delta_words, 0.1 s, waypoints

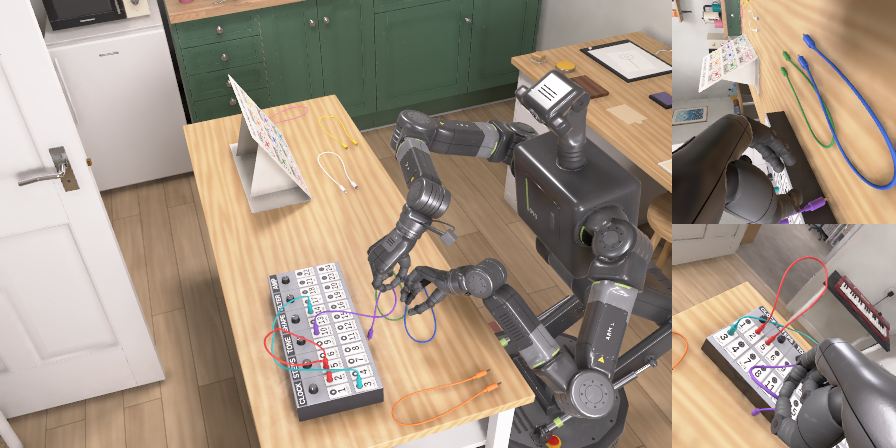R 54 1015 1017, 0 100 0, -88 0 -47, 0, tips 18 40 107, 19 52 108, 7 45 63, -10 43 56, -22 41 51. L 102 1120 1065, -71 68 -17, 22 -1 -97, 25, tips 15 -27 124, 24 -66 125, 6 -67 125, -10 -40 66, -22 -39 60. Base. Camera 1213, -4 63 78, 100 6 0

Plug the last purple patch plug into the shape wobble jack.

R down 10 tipaway 0 open 1t503522484i504482484m500500501r500500500l500500500 L right 1 tipaway 0 open 1t500500500i500499500m500500500r500499499l500500500 B500500500
